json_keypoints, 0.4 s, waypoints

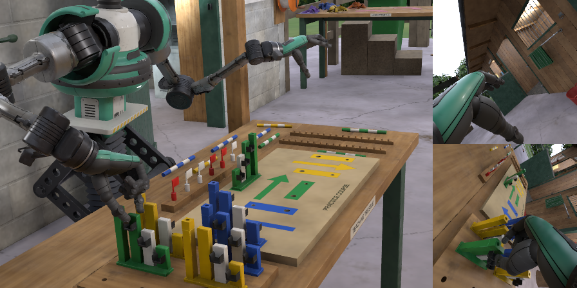R 334 -617 926, 38 -5 -92, 27 96 6, 13, tips 15 27 124, 16 67 125, 6 43 74, -10 40 66, -22 39 59. L 571 396 1028, 63 43 -65, -53 -37 -76, 96, tips 15 12 123, 21 -106 124, 4 -106 125, -13 -107 122, -28 -104 102. Base. Camera 757 -1503 1345, -26 92 -30, 96 26 -6
{"right": {"points": [288.8, -611.5, 1037.0, 329.9, -633.1, 925.1, 339.0, -601.2, 927.2], "thumb": [15.4, 26.9, 124.0], "index": [15.6, 67.0, 125.4], "middle": [6.3, 43.0, 73.6], "ring": [-9.7, 40.0, 66.1], "little": [-21.6, 39.2, 59.5]}, "left": {"points": [495.9, 344.4, 1105.7, 540.8, 374.5, 983.8, 602.0, 417.8, 1072.4], "thumb": [15.0, 12.0, 123.1], "index": [21.1, -105.7, 124.2], "middle": [4.0, -106.3, 125.3], "ring": [-12.5, -106.9, 121.6], "little": [-28.1, -104.4, 102.2]}, "base": [0.0, 0.0, 0.000]}

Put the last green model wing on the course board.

{"right": {"points": [288.9, -611.5, 1029.7, 330.9, -630.1, 918.0, 338.2, -604.4, 919.6], "thumb": [15.5, 31.0, 123.8], "index": [15.6, 62.6, 125.2], "middle": [6.3, 44.0, 74.6], "ring": [-9.7, 40.0, 66.6], "little": [-20.6, 39.2, 59.5]}, "left": {"points": [496.2, 344.5, 1105.6, 540.9, 374.7, 983.7, 602.1, 418.2, 1072.1], "middle": [4.0, -106.2, 125.3]}, "base": [0.1, 0.2, 0.000]}
